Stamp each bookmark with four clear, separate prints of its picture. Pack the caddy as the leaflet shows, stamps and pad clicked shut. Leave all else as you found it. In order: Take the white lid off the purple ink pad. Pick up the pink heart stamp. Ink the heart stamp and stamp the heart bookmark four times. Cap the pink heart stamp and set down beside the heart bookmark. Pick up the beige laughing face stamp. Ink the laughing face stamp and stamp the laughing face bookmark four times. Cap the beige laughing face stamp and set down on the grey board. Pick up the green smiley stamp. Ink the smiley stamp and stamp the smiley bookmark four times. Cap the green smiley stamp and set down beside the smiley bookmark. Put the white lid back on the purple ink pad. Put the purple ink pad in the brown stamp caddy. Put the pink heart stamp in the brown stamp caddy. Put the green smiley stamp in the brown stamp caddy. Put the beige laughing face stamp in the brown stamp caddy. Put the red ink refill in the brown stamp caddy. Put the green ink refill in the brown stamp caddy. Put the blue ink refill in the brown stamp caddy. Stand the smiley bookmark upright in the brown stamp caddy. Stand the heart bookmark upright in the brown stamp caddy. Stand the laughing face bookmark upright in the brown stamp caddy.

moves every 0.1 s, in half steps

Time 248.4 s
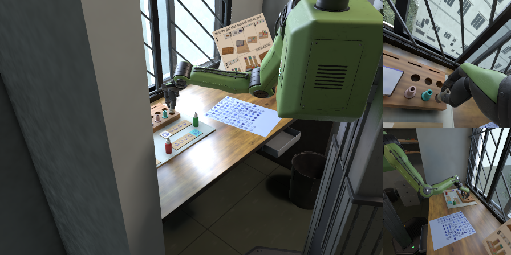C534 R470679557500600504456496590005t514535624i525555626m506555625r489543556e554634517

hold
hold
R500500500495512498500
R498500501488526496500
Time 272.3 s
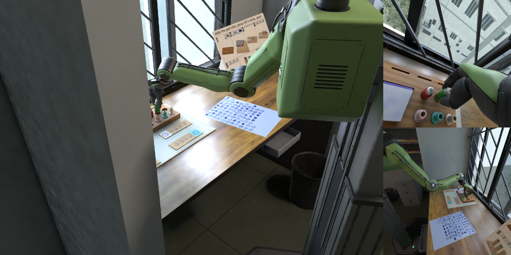C534 R455678558503600499452502588017t515529625i524562625m507560626r490543556e538631514

R495504504479526478500
R496506506478526477500
R497506508479522478500t501513496i499494498m499492496
R497506508482516481500t501515495
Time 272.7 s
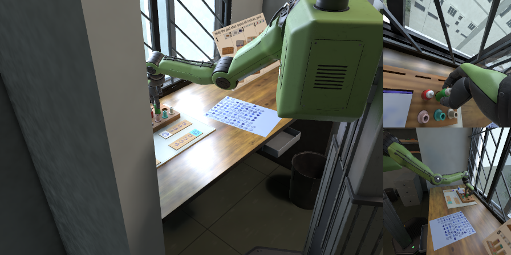C534 R455679559516597484467521592017t515529625i524562625m507559626r490543556e523623513

R498506507489508489500t501516495i499493498
R498504505497502497500
R500502504504496505500t501515496
R501500502510492509500t501513497i499494499
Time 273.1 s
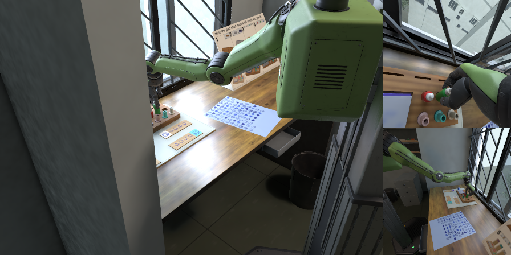C534 R454680560519596479471526592016t515530624i524562625m506559625r490543556e519619513

R504502499516484513500t500511497i499496499m500494497
R502502495520478518500
R505502491520474518500
R505502491519474516500t501513496i499495498m499493497
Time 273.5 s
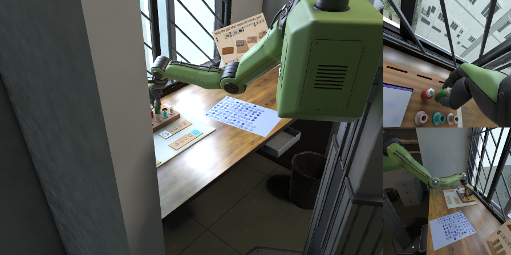C534 R455680559509600495454508588017t515529624i524562625m507559625r490543556e530627513

R503504492515478511500t501514496i499494498m499492497
R503506492509482507500t501516496i499493498
R502508495506490504500t501513497i499494499
R501512497t500511498i499495499m500494498
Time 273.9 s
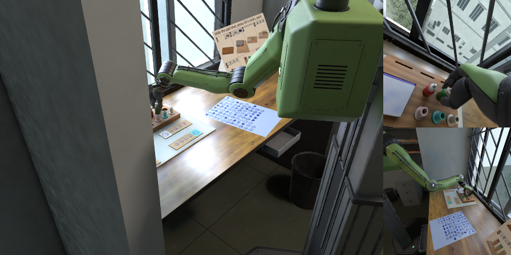C534 R455682558504600502444500583016t515529625i524562626m506559626r490543556e538631513

R500512500500498500500t500511497
R499512498
Rm500493497
R500502500
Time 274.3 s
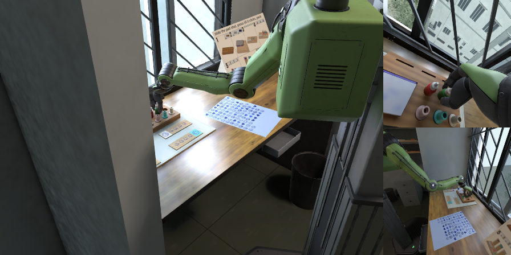C534 R455684558504600502444501583017t515529625i524562626m506560626r490543556e537631512

hold
R500500500
Rt500508498i500496499m500495498
Rt500503499i500499499m500498499
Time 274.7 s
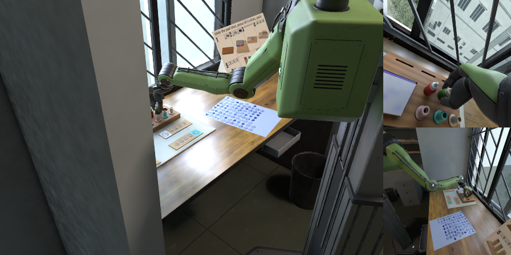C534 R455684558504600502444501583017t515529625i524562626m506560626r490543556e537631512

Rt500499500i500501500m500501500
Rt500498500i500503500m500502500
Rt500497500i500504500m500503500
Rt500496500i500504500m500504500
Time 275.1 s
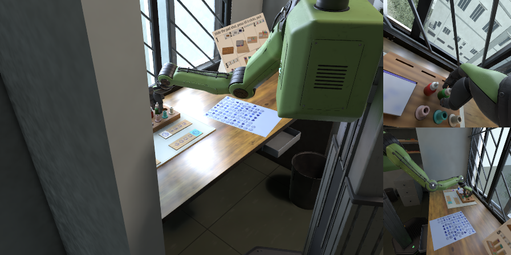C534 R455684558504600502444501583023t515526625i524565625m506562626r490543556e537631512

Ri500505500m500508500r500498504
Rt500499500i500503500r500497506
Rr500498508
Rm500501500
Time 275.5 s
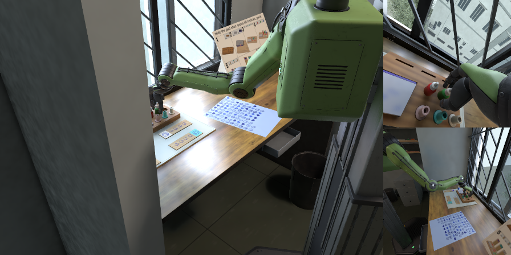C534 R455684558504600502444501583031t515524625i524569626m506570626r490540563e537631512

Rr500500504
Rm500499499
hold
hold
R500470500500504500500
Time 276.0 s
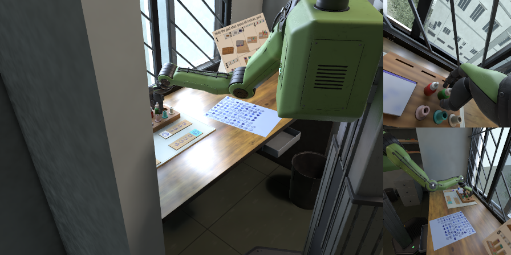C534 R455683558504600502444501583030t515524625i524569626m506568625r490540566e537631512

R499440498500508500500t500497500i500504500m500504500
R495426493501508502500t500493500i500507500m500508500
R492436486503502501500
R486456480503492501500
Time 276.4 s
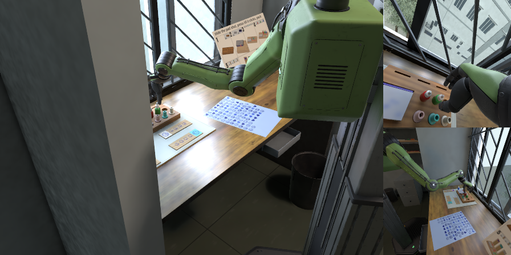C534 R454670557503600503446499584043t514518625i524576626m506576625r490540566e537630514

R483478474505484502500
R479492468505478502500
R476496460505476502500
R465496449501476504500
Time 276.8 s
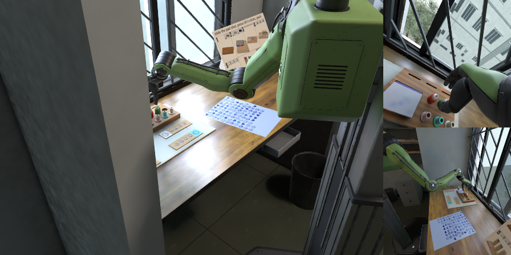C534 R450668550501600507434495575044t514517625i524576626m506576625r490540566e537632512

R455498436499474503500
R443500421496472501500
R437500411496470500500
R439502412496472500500
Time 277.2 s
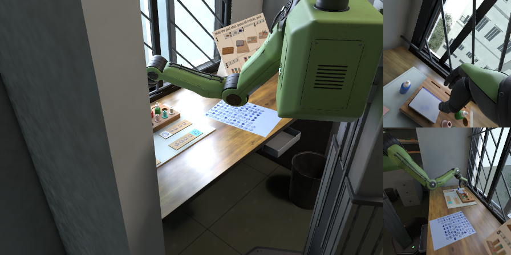C534 R438668534499600505421496561044t514517625i524576626m506576625r490540566e531633503

R445504421496476500500
R451512431496480500500
R456518438496482500500
R462522446496484500500
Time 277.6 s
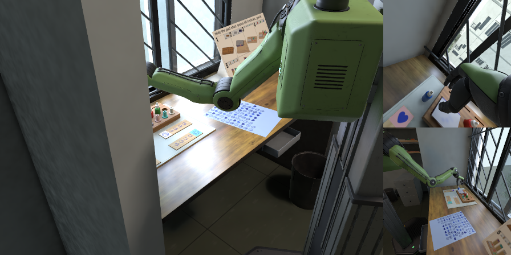C534 R428670520499600501413499549044t514517625i524576626m506576625r490540566e523633495

R470520456497486499500
R481512473
hold
R499500498500500500500
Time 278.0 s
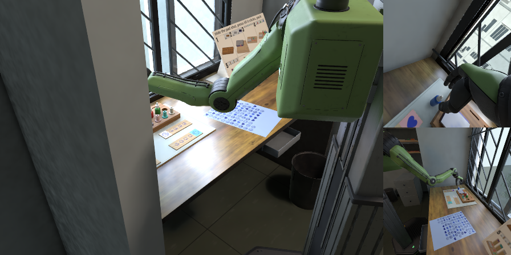C534 R425672516500600500410500544044t514517625i524576626m506576625r490540566e519631491

hold
hold
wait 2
R500518500
R500534500
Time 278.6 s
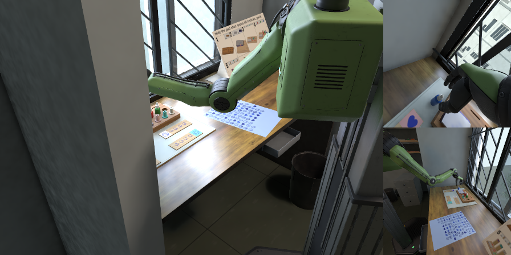C534 R425675516500600500410500544044t514517625i524576626m506576625r490540566e519632491

R500548500500498500500
R501548502
R501544502
R501534502
